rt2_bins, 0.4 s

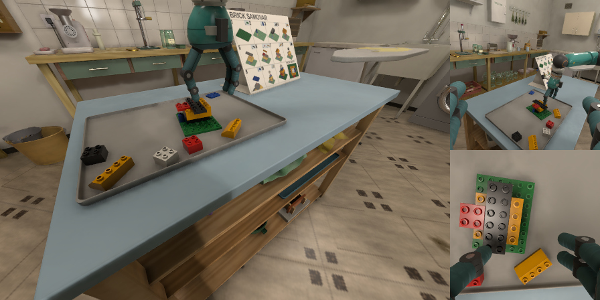R 440 -307 871, 9 -7 -99, -19 -98 5, 74, tips 0 -47 145, 12 45 147, -12 45 147. L 377 175 1136, 46 -89 -7, -89 -46 4, 126, tips 0 75 145, 12 -74 147, -12 -74 147. Base. Head -46 38. Camera 163 -62 979, 55 -57 -61, -72 -70 0

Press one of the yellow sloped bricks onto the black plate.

0 118 128 127 125 120 24 105 128 128 128 128 128 128 128 128 128 128 128 128 128 128 128 0 128 128 128 128 128 128 128 128 128 128 128 128 128 128
